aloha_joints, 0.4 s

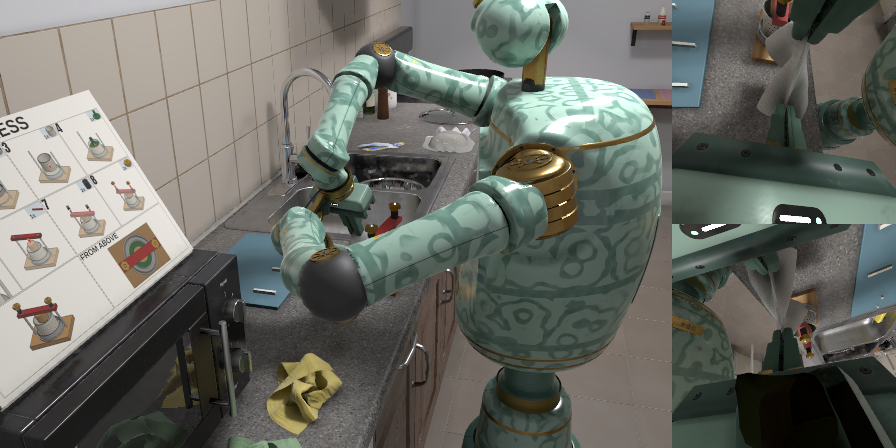R joints 116 -4 -116 91 161 -117 50, 351 -35 213, -17 -49 -85, 95 -32 0, 3. L joints 80 40 -94 109 126 -56 -38, 369 19 137, -22 -68 -70, -95 31 0, 2. Torso joints 430. Base. Camera 128 1126 726, 20 -90 -39, -98 -21 -4
[1.389, 0.691, -1.638, 1.899, 2.195, -0.985, -0.669, 0.02, 2.026, -0.072, -2.022, 1.585, 2.803, -2.040, 0.878, 0.03, 0.430, 0.000, 0.000, 0.000]

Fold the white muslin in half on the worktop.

[1.374, 0.718, -1.639, 1.913, 2.190, -0.985, -0.685, 0.00, 2.013, -0.101, -2.021, 1.569, 2.800, -2.030, 0.887, 0.00, 0.430, 0.000, 0.000, 0.000]
